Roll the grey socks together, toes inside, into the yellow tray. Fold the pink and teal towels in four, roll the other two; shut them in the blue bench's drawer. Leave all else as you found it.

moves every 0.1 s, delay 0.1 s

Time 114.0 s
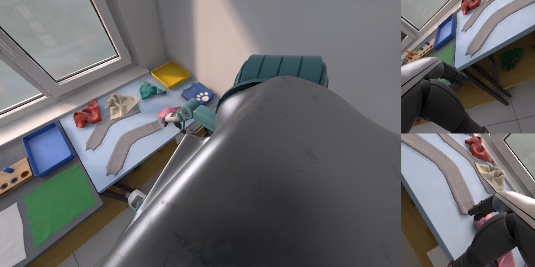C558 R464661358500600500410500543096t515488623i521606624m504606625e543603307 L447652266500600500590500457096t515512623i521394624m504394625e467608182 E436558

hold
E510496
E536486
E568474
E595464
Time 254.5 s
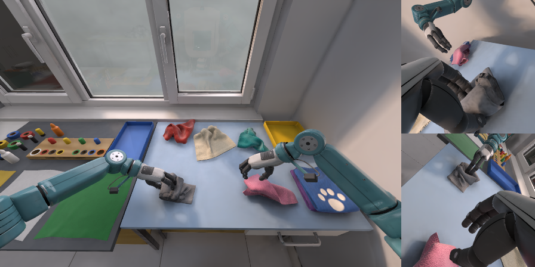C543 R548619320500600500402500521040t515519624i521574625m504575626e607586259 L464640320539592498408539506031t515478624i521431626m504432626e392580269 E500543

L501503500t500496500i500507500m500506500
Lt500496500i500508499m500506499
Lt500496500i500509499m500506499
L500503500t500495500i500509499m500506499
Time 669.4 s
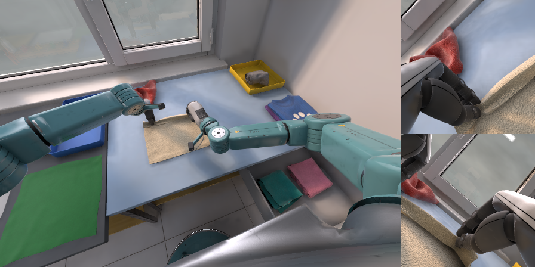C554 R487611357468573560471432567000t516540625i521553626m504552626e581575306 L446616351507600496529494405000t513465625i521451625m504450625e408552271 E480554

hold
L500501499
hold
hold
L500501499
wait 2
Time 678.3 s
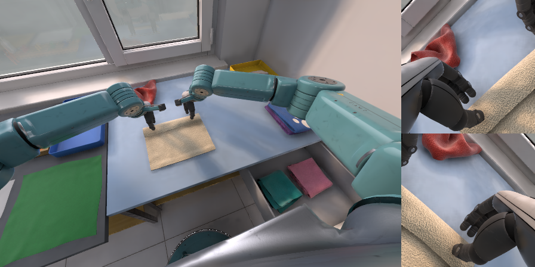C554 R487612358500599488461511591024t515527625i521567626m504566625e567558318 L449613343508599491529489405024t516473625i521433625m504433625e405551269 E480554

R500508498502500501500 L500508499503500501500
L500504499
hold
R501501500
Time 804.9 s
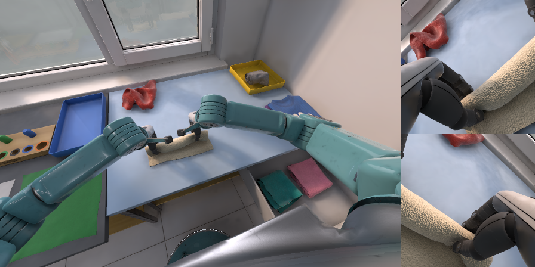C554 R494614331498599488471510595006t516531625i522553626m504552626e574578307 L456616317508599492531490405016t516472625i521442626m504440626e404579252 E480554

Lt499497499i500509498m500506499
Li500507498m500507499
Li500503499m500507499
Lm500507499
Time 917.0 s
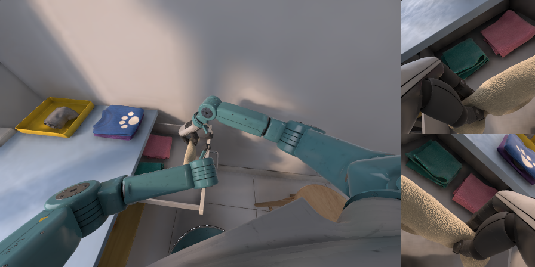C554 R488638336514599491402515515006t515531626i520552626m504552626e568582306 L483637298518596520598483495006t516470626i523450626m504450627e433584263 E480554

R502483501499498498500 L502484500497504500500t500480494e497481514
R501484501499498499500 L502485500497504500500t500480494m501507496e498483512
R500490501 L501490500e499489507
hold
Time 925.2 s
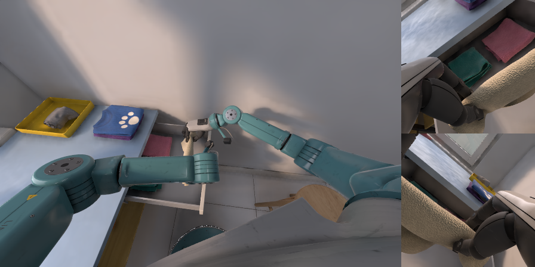C554 R486632337465593495407465510005t516532626i522552626m504552626e580590294 L482633297513598515599489489005t516469626i520449626m505449626e433572272 E480554

R503509500498500483500 L505513500e503512493
R502509500498500483500 L504514500499500498500e502511493
R502511500498500483500 L503514500499500497500e501511492
R501512500498500483500 L502514500e500511492
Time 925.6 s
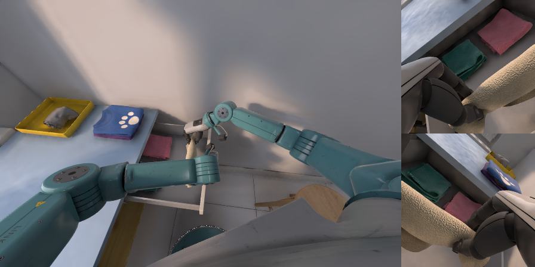C554 R488636337488599492401489511005t516531626i522552626m504552626e577586299 L484638297516598513598485489005t516469626i520449626m505449626e434577269 E480554

R500514499498500483500 L500514500500500498500e499511492
R499514500499500484500 L497513501e497510492
R497514500499500487500 L493511501e495508492
R493514500499500493500 L492511500
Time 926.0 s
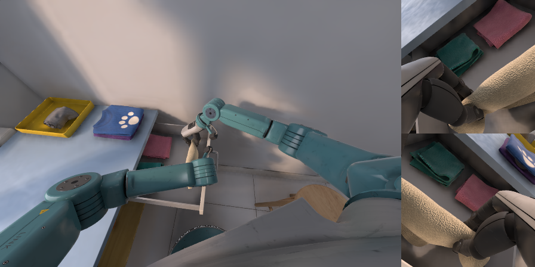C554 R489642337512599490401513511005t516531626i522551626m504552626e569584304 L484644297518597513598483490005t516469626i520449626m505450626e434582265 E480554

R490513501 L491511501
R490512501 L490511501
R489512501 L490510501
R488511501 L490509501501500501500
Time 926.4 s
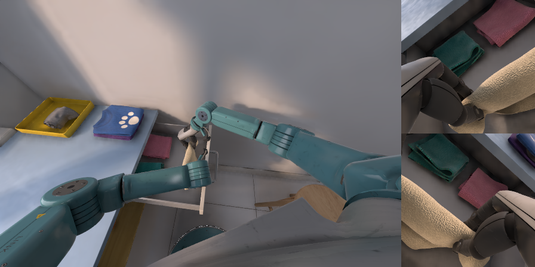C554 R485648337516598489402517511005t516531626i522551626m504552625e562585304 L480649298518597513598483490005t516469626i520449626m505450626e432584263 E480554

R487510502501499501500 L489508501
R487509502501499502500 L489508501500500501500
R488509501 L489508501500500502500
R489507501500501502500 L490506501
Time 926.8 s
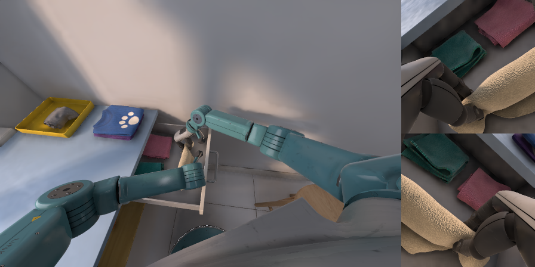C554 R480652338514598490402515510005t516531626i522551626m504552625e556586304 L475652298517598514598485490005t516469626i520449626m505450626e429584262 E480554

R492505501 L493504501
R496503501
L499501500
hold
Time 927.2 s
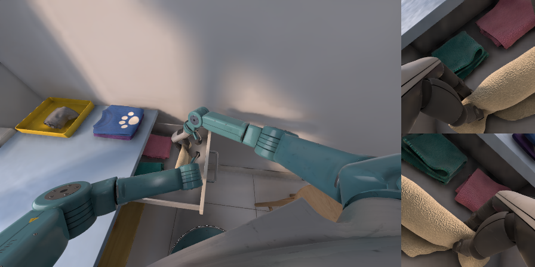C554 R477654338513599489402514511005t516531626i522551626m504551625e552586303 L473654299516598514598486490005t516469626i520449626m505450626e428585261 E480554

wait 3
Ri498489496m501495498
Rt500509497i499499499m500504500
Rt499492499i500518501m500519501
Rt499480499i500531500m500530500
Rt500478499i499531498
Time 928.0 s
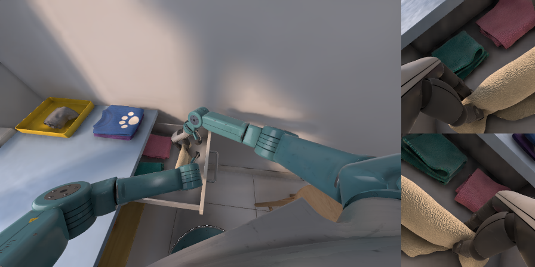C554 R477654338513599489402514511012t515530625i522555627m504557626e552586303 L473654298516598514598486490005t516469626i520449626m505450626e428585261 E480554

Ri499519498m500515499
Rt500494499m500507499
Ri500501500m500503500
hold
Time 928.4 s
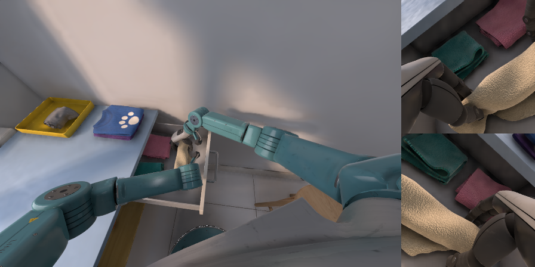C554 R477654338513599489402514511060t515509624i521584625m504583625e552586303 L473654298516598514598486490005t516469626i520449626m505450626e428585261 E480554

hold
hold
R499500500
hold
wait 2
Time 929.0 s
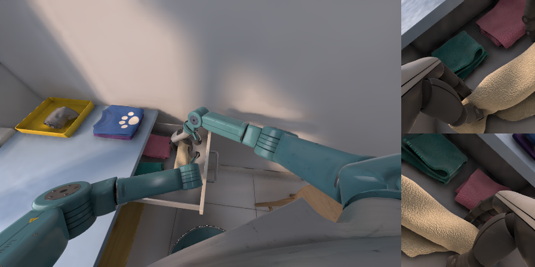C554 R477654338513599489402514511060t515509624i521584625m504584626e551586303 L473654298516598514598486490005t516469626i520449626m505450626e428585261 E480554

hold
R499500500
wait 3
R499500500
hold
hold
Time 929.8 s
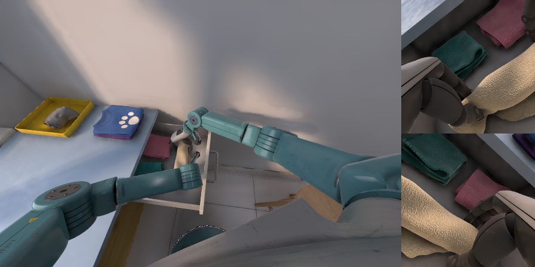C554 R476654338513599489402514511060t515509624i521584625m504584626e551586303 L473654298516598514598486490005t516469626i520449626m505450626e428585261 E480554

hold
R500496500
R500492500499500500500
R500488499
R500485498498500500500
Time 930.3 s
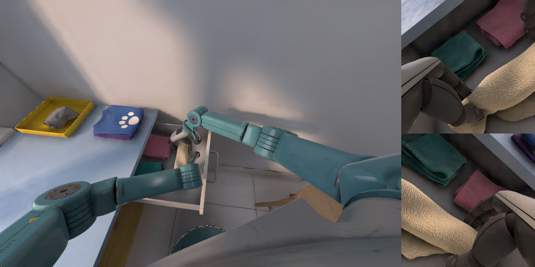C554 R476652338513599489402514511060t515509624i521584625m504584626e551586304 L473654298516598514598486490005t516469626i520449626m505450626e428585261 E480554

R501484498497500500500
R501484499
R501487499498500500500
R500491499
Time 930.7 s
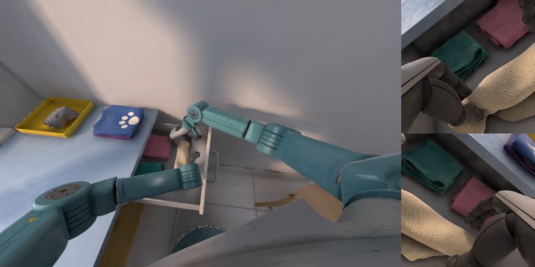C554 R477646337513598486402514511060t515509624i521584625m504584626e553584305 L473654298516598514598486490005t516469626i520449626m505450626e428585261 E480554

R499495500
R500498500
hold
hold
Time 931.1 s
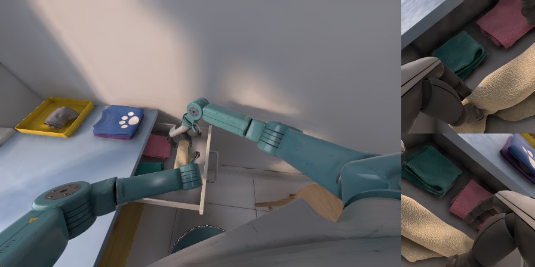C554 R477643337513598485402514511060t515509624i521584625m504584626e554584306 L473654298516598514598486490005t516469626i520449626m505450626e428585261 E480554

hold
R499502502501500501500
R498505504502498502500
R497508506504497502500
R496509507506496503500
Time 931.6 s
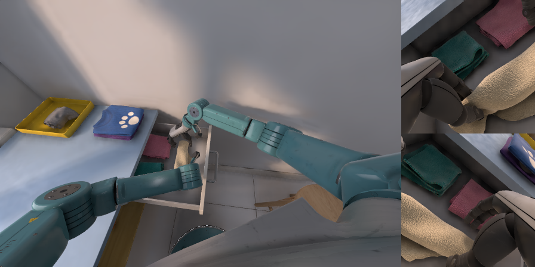C554 R476645338511599487401512509060t515509624i521584625m504584626e554584305 L473654298516598514598486490005t516469626i520449626m505450626e428585261 E480554

R497511506505497503500
R498513504503498502500
R499514503
R499514502501500500500
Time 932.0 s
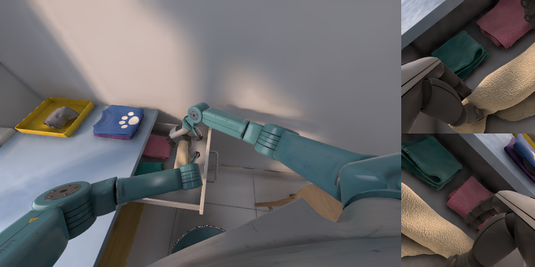C554 R475650340508599493401509506060t515509624i521584625m504584626e552585304 L473654298516598514598486490005t516469626i520449626m505450626e428585261 E480554

R499512501
R500509500
hold
R500501500
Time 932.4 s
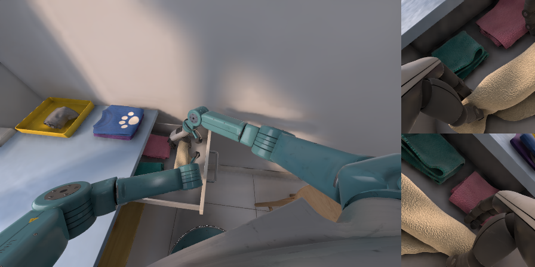C554 R475654341508599494401509506060t515509624i521584625m504584626e549586303 L473654298516598514598486490005t516469626i520449626m505450626e428585261 E480554

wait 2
R500500500t500506500i500495500m500495500
hold
Rt500506500i500495500m500495500
Rt500504500i500495500m500495500
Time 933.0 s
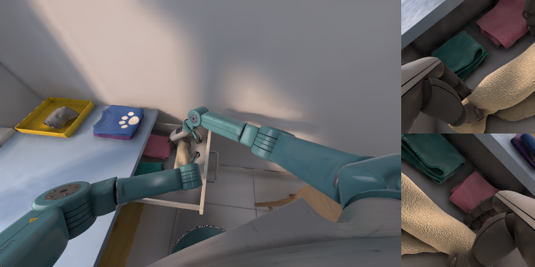C554 R475654341508599494401509506053t515513624i521581625m504581626e549586303 L473654298516598514598486490005t516469626i520449626m505450626e428585261 E480554

Rt500504500i500495500m500494500
Rt500504500i500495500m500494500
Rt500504500i500495500m500494500
Rt500504500i500495500m500494500
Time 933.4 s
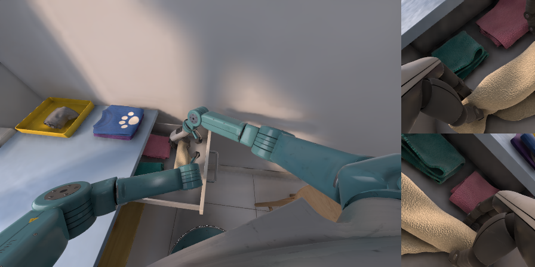C554 R475654341508599494401509506042t515517624i521575626m504574626e549586303 L473654298516598514598486490005t516469626i520449626m505450626e428585261 E480554

Rt500504500i500495500m500494500
Rt500504500i500494500m500494500
Rt500504500i500494500m500494500
Rt500504500i500494500m500494500
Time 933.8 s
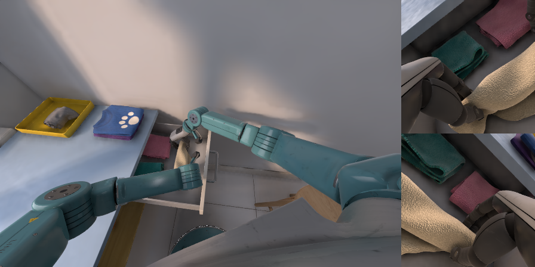C554 R475654341508599494401509506031t515522624i521568626m504567626e549586303 L473654298516598514598486490005t516469626i520449626m505450626e428585261 E480554

Rt500504500i500494500m500494500
Rt500505500i500494500m500494500
Rt500505500i500494500m500494500
Rt500505500i500494500m500494500
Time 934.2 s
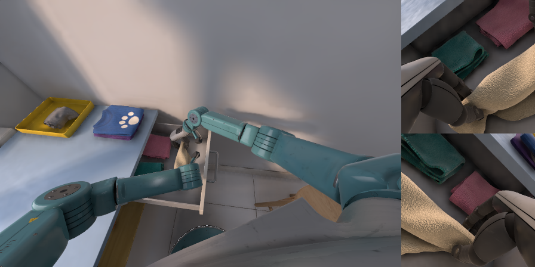C554 R475654341508599494401509506020t515526624i521561626m504560626e549586303 L473654298516598514598486490005t516469626i520449626m505450626e428585261 E480554

Rt500505500i500493500m500494500
Rt500506500i500493499m500493499
Rt500507500i500492499m500493499
Rt500503499i500492498m500493499
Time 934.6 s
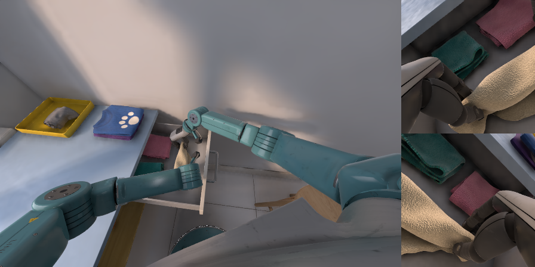C554 R475654341508599494401509506010t515529625i521555626m504553626e549586303 L473654298516598514598486490005t516469626i520449626m505450626e428585261 E480554

Rt500506499i500494499m500496499
Rt501512497i500494498m501495497
Rt501518496i499492497m501495497
Rt502520494i499491496m501494496
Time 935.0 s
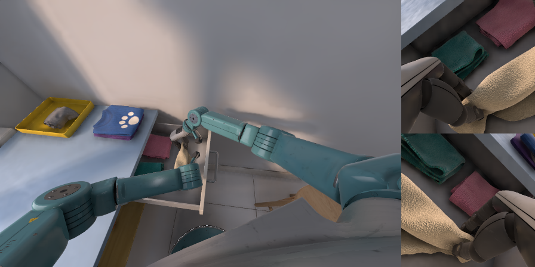C554 R475654341508599494401509506008t515528626i521551626m504551627e549586303 L473654298516598514598486490005t516469626i520449626m505450626e428585261 E480554

Rt502520495
Rm500493497
hold
Rt502520495
Rt502521495i499492497
Rm501493497
R500500500m501492496
Rt502521494i498491496
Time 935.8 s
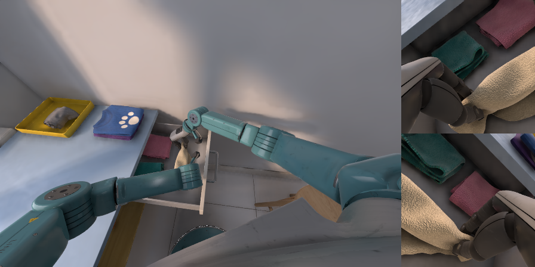C554 R475654341509599494401509506006t515529626i522550625m503551627e549586303 L473654298516598514598486490005t516469626i520449626m505450626e428585261 E480554

hold
R500500500m502492496
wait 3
R500500500
hold
hold
R500500500
hold
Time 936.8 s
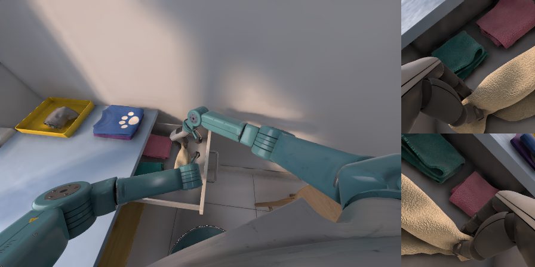C554 R475654341509599494401509506006t514529626i521549625m504551627e549586303 L473654298516598514598486490005t516469626i520449626m505450626e428585261 E480554

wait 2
R501495500500500501500 L500497500
R502489500500500503500 L500492500
R503482500500501505500 L500486500
R504478500501501506500 L500483500e496492506
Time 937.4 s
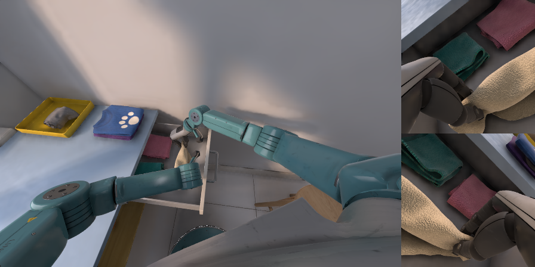C554 R475651341506600494400506506006t514529626i521549625m504551627e551586303 L473652298516598514598486490005t516469626i520449626m505450626e427584261 E480554

R505476499501501508500e525499501 L500481500
R506477499501500511500 L500481499
R507479499501500513500 L501481499
R506479499501500515500 L502481499501500500500
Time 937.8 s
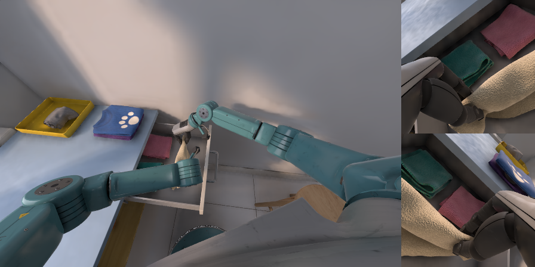C554 R477641341493600496401493507006t514529626i521549625m504551627e561586303 L473643298516598514598486490005t516469626i520449626m505450626e425581263 E480554

R506480498501500515500 L503481499
R506481499502500515500 L502482500
R505484500502500513500 L502485500
R504488500501500509500 L501489500
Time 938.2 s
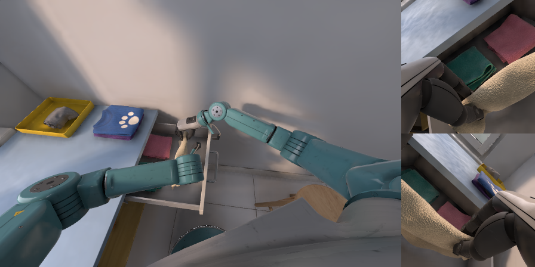C554 R479632340472596499404472507006t514529626i521549625m504551627e571588300 L474636298516598515598486489005t516469626i520449626m505450626e425580265 E480554

R502494500500500505500 L501494500
hold
hold
hold
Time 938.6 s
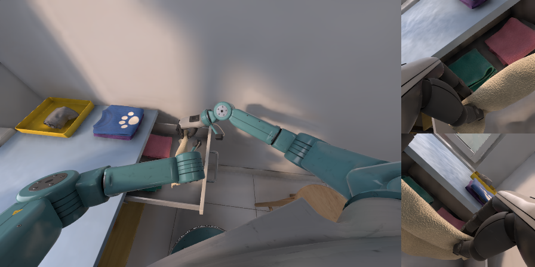C554 R479630340466594499406466507006t514530626i521549625m504551627e574589298 L474633298516598515598486489005t516469626i520449626m505450626e425579265 E480554

hold
hold
hold
hold
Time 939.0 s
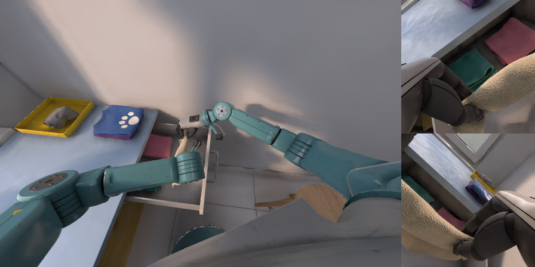C554 R479630340466594499406466507006t514530626i521549625m504551627e574589298 L474633298516598515598486489005t516469626i520449626m505450626e425579265 E480554

hold
hold
hold
hold
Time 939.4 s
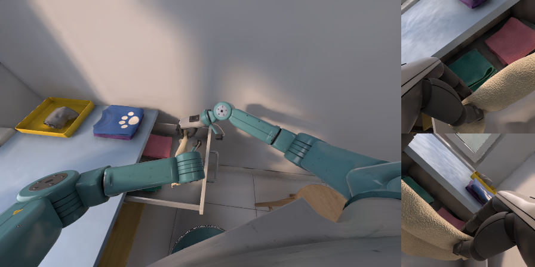C554 R479630340466594499406466507006t514530626i521549625m504551627e574589298 L474634298516598515598486489005t516469626i520449626m505450626e425579265 E480554

hold
hold
hold
hold
